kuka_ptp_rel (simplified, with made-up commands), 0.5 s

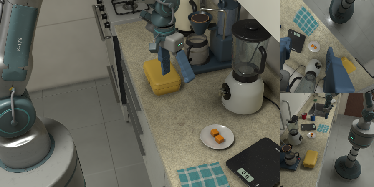R joints 13 18 109 -1 52 -15, 510 -121 363, 1 -2 -100, -3 100 -2, 90. Torso joints 386. Camera -130 -819 1074, 46 61 -65, 76 -64 -7

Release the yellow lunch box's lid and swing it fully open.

PTP_REL {A1 -13.50, A2 5.51, A3 -1.83, A4 -12.33, A5 -9.37, A6 8.46}
